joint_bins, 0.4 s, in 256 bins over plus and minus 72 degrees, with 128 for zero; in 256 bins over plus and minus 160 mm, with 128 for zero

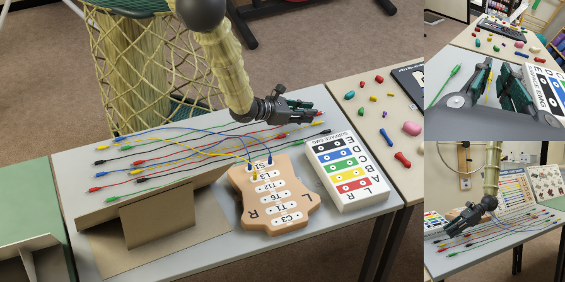R joints 108 33 10 116 113 -52 -19, 673 -184 67, 62 69 -39, 75 -66 1, 20. Torso joints 765. Camera 1132 -1499 1464, -35 57 -74, 86 50 -2

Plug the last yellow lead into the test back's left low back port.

123 127 131 124 127 127 129 46 128
